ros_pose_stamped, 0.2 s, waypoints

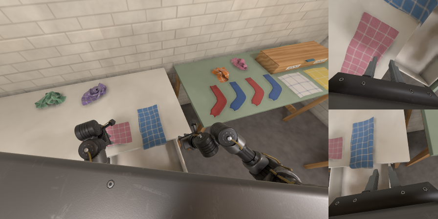R 370 -72 943, 43 33 -84, 50 -86 -8, 27. L 321 342 912, 14 -1 -99, -78 -61 -10, 33. Base. Head 6 57. Camera 119 7 1597, 54 5 -84, 10 -99 0
right_pose: {position: {x: 0.3698, y: -0.0720, z: 0.9428}, orientation: {x: -0.929, y: -0.238, z: -0.261, w: 0.112}}
right_gripper: {position: 0.0269}
left_pose: {position: {x: 0.3210, y: 0.3421, z: 0.9124}, orientation: {x: -0.896, y: 0.438, z: -0.067, w: 0.025}}
left_gripper: {position: 0.0334}
base: {forward: 0.0000, left: 0.0000, turn_left: 0.000}
head: {pan: 0.100, tilt: 0.999}

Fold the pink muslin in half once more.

right_pose: {position: {x: 0.3688, y: -0.0742, z: 0.9444}, orientation: {x: -0.927, y: -0.244, z: -0.263, w: 0.109}}
left_pose: {position: {x: 0.3033, y: 0.3621, z: 0.9023}, orientation: {x: -0.867, y: 0.496, z: -0.043, w: 0.021}}
left_gripper: {position: 0.0364}
head: {pan: 0.101, tilt: 0.999}
